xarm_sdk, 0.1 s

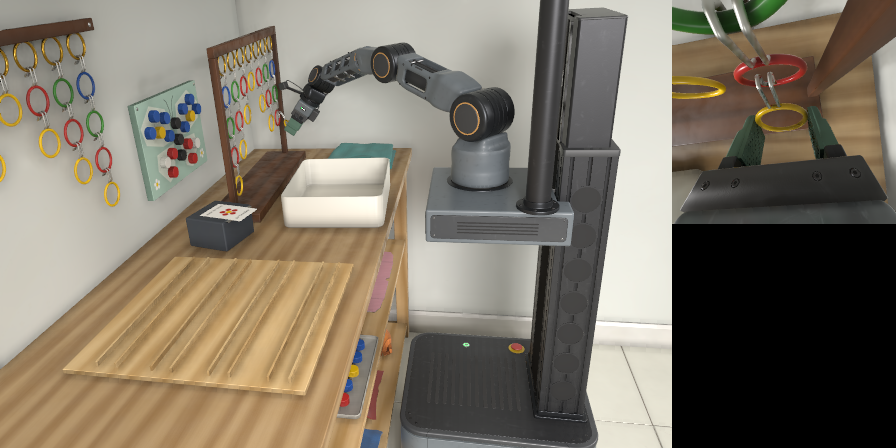R 653 -399 126, 59 3 -81, 5 -100 0, 54. Base. Camera 99 1367 580, 22 -89 -40, -98 -21 -7
arm.set_servo_cartesian([653.0, -399.2, 125.9, -179.8, -36.3, 2.6])
arm.set_gripper_position(492)
base.move(0.0, 0.0, 0.0)

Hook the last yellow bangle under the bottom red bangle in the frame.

arm.set_servo_cartesian([664.6, -399.3, 109.8, -179.8, -36.4, 2.5])
arm.set_gripper_position(448)
